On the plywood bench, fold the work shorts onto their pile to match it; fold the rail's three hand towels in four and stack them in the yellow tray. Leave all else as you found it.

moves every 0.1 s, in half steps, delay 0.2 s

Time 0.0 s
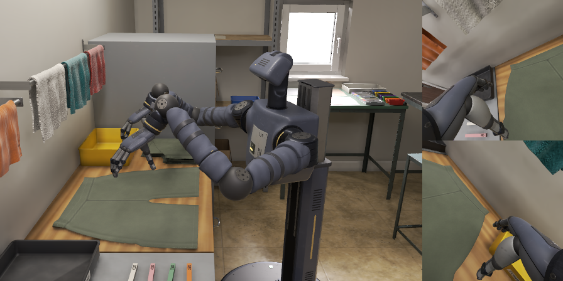C519 R424644668500600500405500468096t515488623i521606624m504606625r487607622l472604602e482638734 L442626546500600500595500532096t515512623i521394624m504394625r487393622l472396602e518623513

hold
R500496500 L500496500
R500484500e500484500 L500484500e500484500
R500470500e500468500 L500470500e500470500
R502456500e500458500 L502456500e500458500
R502448500e496454497 L502448500e498452502
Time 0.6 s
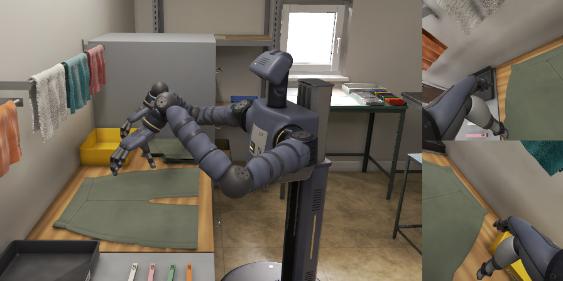C519 R424640668500600500405500468096t515488623i521606624m504606625r487607622l472604602e482635734 L441623546500600500595500532096t515512623i521394624m504394625r487393622l472396602e518619513

R500450500e496456497 L500450500e498454502
R500458500e498462498 L500458500e500460502
R500460500e500460500 L500460500e500460500
R500460498e500460500 L500460500e500460500
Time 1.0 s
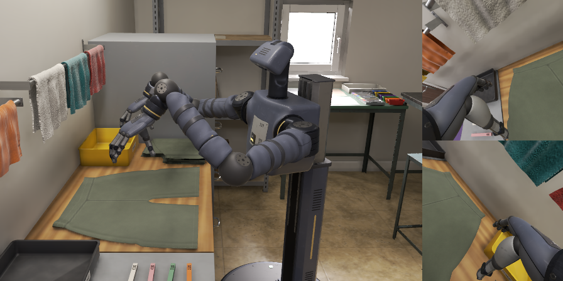C519 R424630668500600500405500468096t515488623i521606624m504606625r487607622l472604602e481626734 L442612546500600500595500532096t515512623i521394624m504394625r487393622l472396602e518610514

R500462500e502460500 L502462500e500460500
R500458500e502458500 L500458500e500458500
R500454500e500454500 L500454500e500454500
R502456500e500454500 L500456500e500454500
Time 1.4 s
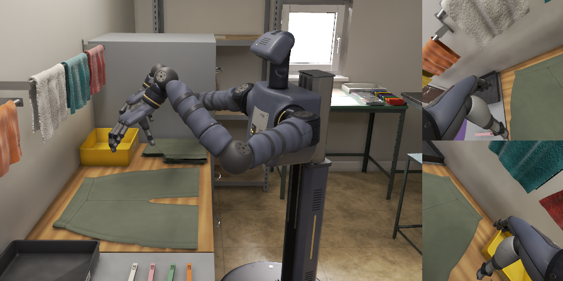C519 R424621668500600500405500468096t515488623i521606624m504606625r487607622l472604602e481617734 L442604546500600500595500532096t515512623i521394624m504394625r487393622l472396602e518601514

R502466500e504460503 L502464500e502462498
R500478500e505470505 L500478500e503474496
L500492500
hold
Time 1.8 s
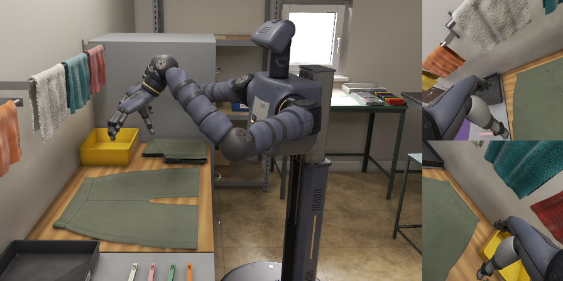C519 R424614668500600500405500468096t515488623i521606624m504606625r487607622l472604602e482609734 L442596546500600500595500532096t515512623i521394624m504394625r487393622l472396602e518593513

hold
hold
hold
hold
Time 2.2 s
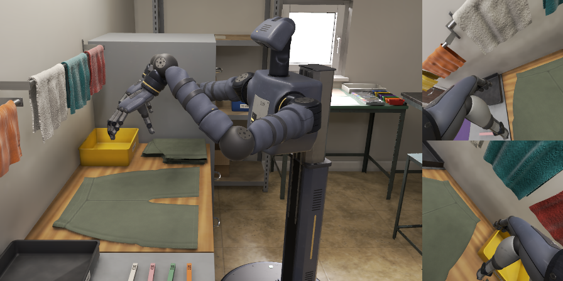C519 R424614668500600500405500468096t515488623i521606624m504606625r487607622l472604602e482608734 L441596546500600500595500532096t515512623i521394624m504394625r487393622l472396602e518593513

R503500496498500500500
R503504490494500497500
R506508485491498493500
R511510477487498490500e502504500
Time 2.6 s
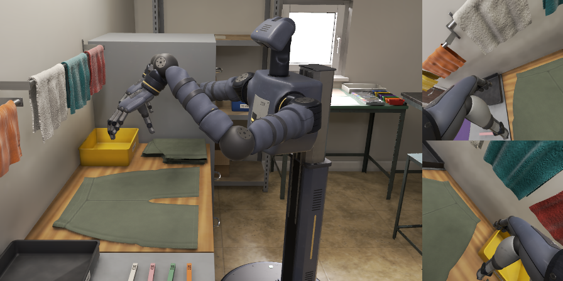C519 R425614667501600498405500468096t515488623i521606624m504606625r487607622l472604602e482609734 L442596546500600500595500532096t515512623i521394624m504394625r487393622l472396602e518593513

R516512470484498488500e502504500
R519516464478498483500e502504500
R522516459473498478500e502506500
R527514453469500475500e504508501
